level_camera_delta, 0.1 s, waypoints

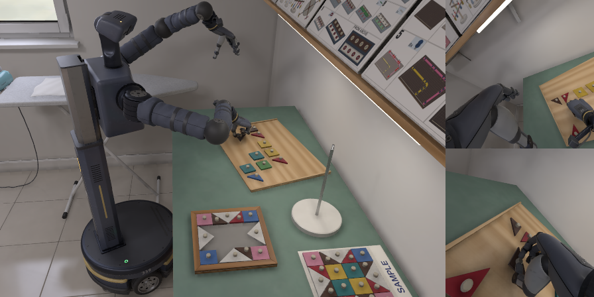R 111 897 1447, 4 100 2, 87 -4 49, 2, tips 17 33 106, 18 58 108, 7 44 70, -10 40 62, -21 39 55. L 29 522 1547, 0 100 0, -87 0 -49, 96, tips 15 12 123, 21 -106 124, 4 -106 125, -13 -107 122, -28 -104 102. Base. Camera 1740, 1 56 83, 100 -2 0

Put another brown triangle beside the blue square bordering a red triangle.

R500482494500499500498t500505498i501494497m500500497r500500497l501501499 L500500500
